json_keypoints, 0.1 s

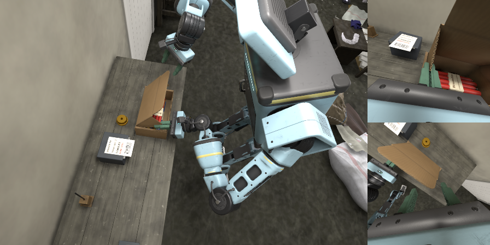R 427 -90 312, 28 1 -96, 64 -75 18, 60. L 477 78 112, 92 -13 -36, -14 -99 1, 2. Base. Camera 472 516 1022, -11 -44 -89, -99 4 10
{"right": {"points": [393.1, -91.3, 426.6, 401.8, -60.1, 304.3, 452.7, -120.3, 318.9]}, "left": {"points": [365.6, 94.3, 154.7, 475.0, 67.3, 112.0, 478.1, 89.5, 111.7]}, "base": [0.0, 0.0, 0.000]}

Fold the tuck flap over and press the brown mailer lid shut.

{"right": {"points": [431.4, -96.6, 424.9, 424.4, -57.9, 304.7, 489.5, -104.0, 312.7]}, "left": {"points": [365.8, 93.9, 154.4, 474.9, 66.0, 111.4, 478.2, 89.8, 111.1]}}
